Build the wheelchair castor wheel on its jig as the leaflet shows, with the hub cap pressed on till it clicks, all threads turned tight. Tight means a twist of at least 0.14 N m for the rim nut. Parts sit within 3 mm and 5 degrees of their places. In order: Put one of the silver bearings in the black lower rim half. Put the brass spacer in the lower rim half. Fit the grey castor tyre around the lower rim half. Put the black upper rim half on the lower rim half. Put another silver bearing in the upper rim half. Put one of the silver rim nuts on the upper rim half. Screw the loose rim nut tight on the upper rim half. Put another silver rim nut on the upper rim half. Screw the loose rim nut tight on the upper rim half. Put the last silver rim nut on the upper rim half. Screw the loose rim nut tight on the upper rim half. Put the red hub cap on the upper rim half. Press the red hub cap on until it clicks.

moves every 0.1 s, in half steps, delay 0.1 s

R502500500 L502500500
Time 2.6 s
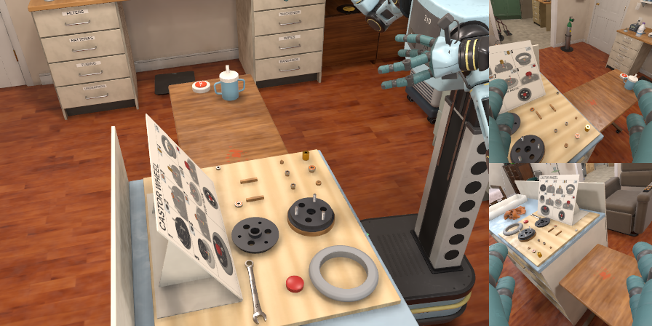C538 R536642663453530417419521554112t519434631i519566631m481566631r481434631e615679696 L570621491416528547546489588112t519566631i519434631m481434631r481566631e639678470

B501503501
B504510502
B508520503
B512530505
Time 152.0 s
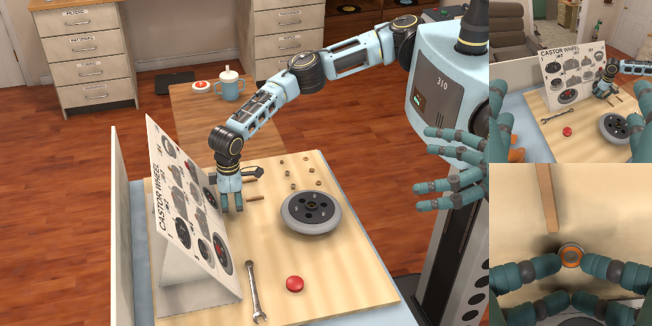C538 R476729497500600500510500401013t519486609i519515609m481508609r481493609e530655547 L562621400412528538536489593112t519566631i519434631m481434631r481566631e633678386

Rt500503498i500496498m500498497r500502497
Rm500498497
Rt500503499i500495498m500497498r500504498
R502498504m500497498r500504498
R502496504t500504498i500494497m500496498
R502494502i500493496m500495497r500504497
R502488502t500505497
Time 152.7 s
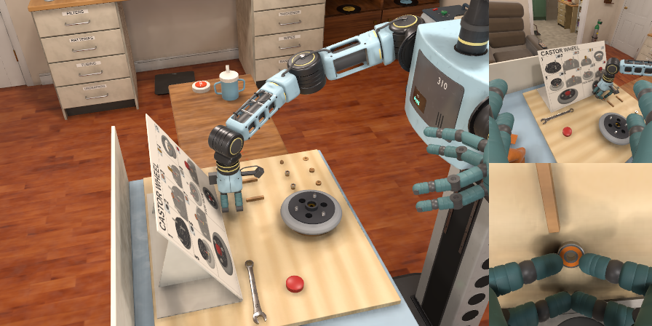C538 R476729497500600500510500401011t519487609i519514609m481506608r481494608e530655548 L562621400412528538536489593112t519566631i519434631m481434631r481566631e633678386

R502478502e496484504
R502470502
R504470502
hold
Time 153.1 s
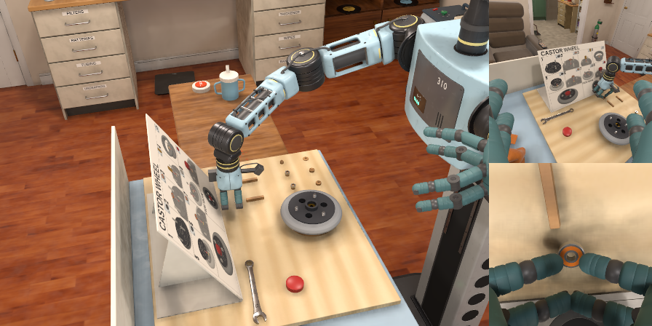C538 R476726497500600500510500401011t519487609i519514609m481506608r481494608e529653549 L562621400412528538536489593112t519566631i519434631m481434631r481566631e633678386

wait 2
R502498502
hold
R506498502
R524490508
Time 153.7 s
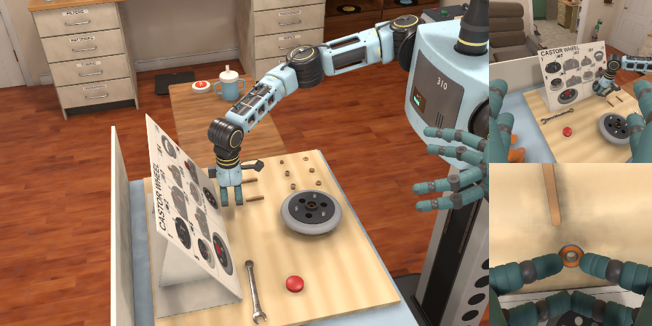C538 R476723497500600500510500401011t519487609i519514609m481506608r481494608e529652550 L562621400412528538536489593112t519566631i519434631m481434631r481566631e633678386

R547484511
R579478516
R605476513
R619472494498496500500e502486560
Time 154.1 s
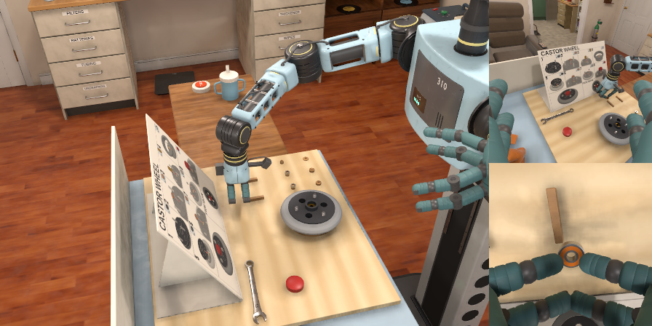C538 R485721498500600500510500401011t519487609i519514609m481506608r481494608e529651561 L562621400412528538536489592112t519566631i519434631m481434631r481566631e633678386

R620466470498492500500e500482530
R618462450498490498500
R612460440498490498500
R607458437498490498500
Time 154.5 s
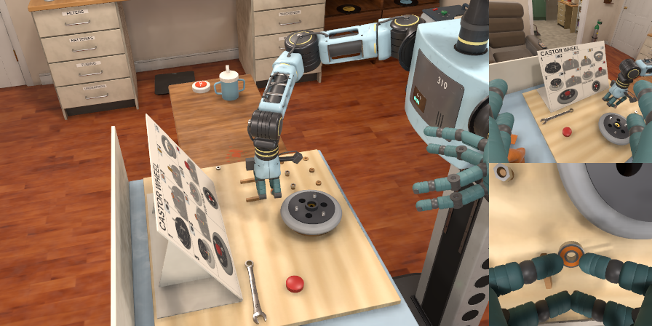C538 R502716494499600499514499401011t519487609i519514609m481506608r481494608e529648565 L562621400412528538536489592112t519566631i519434631m481434631r481566631e633678386

R600462439498490498500
R581480454
R558498468498494498500
R533506482
